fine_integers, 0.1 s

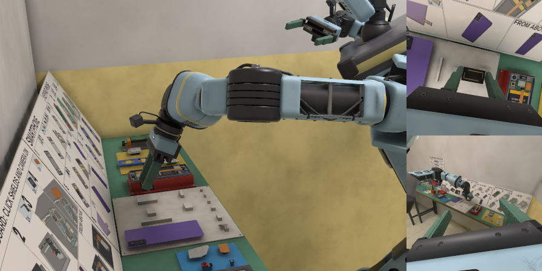R 322 -291 362, 54 84 -7, 79 -48 37, 110. L 643 269 70, 39 24 -89, 51 -86 -1, 51. Base. Camera 195 1258 501, 28 -92 -29, -96 -28 -4
32199,-29089,36161,-15749,-12926,-18098,11000,64305,26909,6956,-28331,-7675,-6767,5066,0,0,0

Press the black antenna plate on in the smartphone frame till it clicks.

32242,-29113,36137,-15749,-12921,-18094,11000,66758,22331,7056,-28328,-7664,-6763,4816,3,27,3
